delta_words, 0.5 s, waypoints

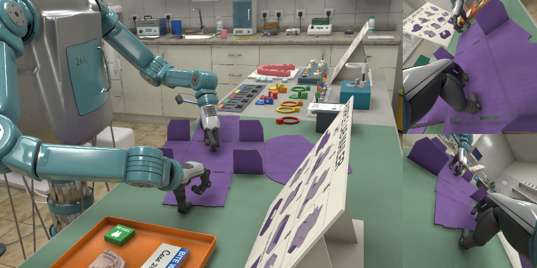R -30 452 797, 21 95 25, 59 -33 74, 26, tips 16 18 107, 16 74 107, 6 44 74. L 6 462 1117, 1 100 0, -22 1 97, 23, tips 17 -20 106, 17 -73 107, 6 -44 74. Base. Camera 1300, -2 34 94, 100 5 0

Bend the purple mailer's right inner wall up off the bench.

R right 2 up 24 away 6 tipaway 11 tipright 9 close 3t502503498i500500500m500500500 L down 8 away 1 tipleft 1 open 2t500500502i499494504m500500500 B500500500
